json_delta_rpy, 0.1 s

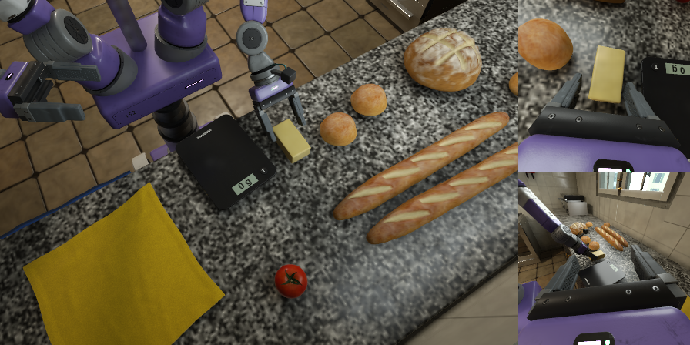R 369 -142 286, 48 87 -13, 87 -45 23, 94. L 485 205 35, 67 0 -74, 0 -100 0, 76. Camera 841 -53 724, -38 18 -91, 51 86 -4

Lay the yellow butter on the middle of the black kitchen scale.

{"left": {"position": {"x": 1.2, "y": 0.2, "z": -2.5}, "grip": 0.68}}
